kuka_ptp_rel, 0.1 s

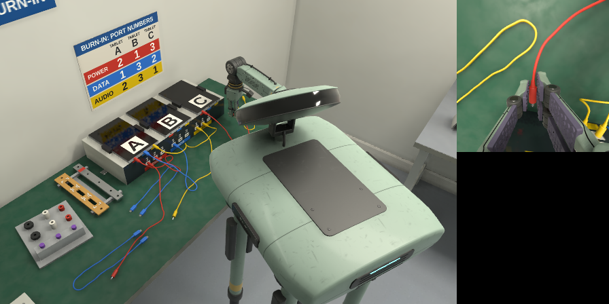R joints 56 104 -90 69 103 -95 -24, 807 -219 70, 0 0 -100, -61 79 0, 10. Torso joints 594. Base. Camera -450 467 1125, 66 -34 -67, -45 -89 1

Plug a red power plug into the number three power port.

PTP_REL {A1 -0.37, A2 1.57, A3 0.79, A4 -0.20, A5 1.40, A6 -1.43, A7 1.27}
GRIP(0.0)
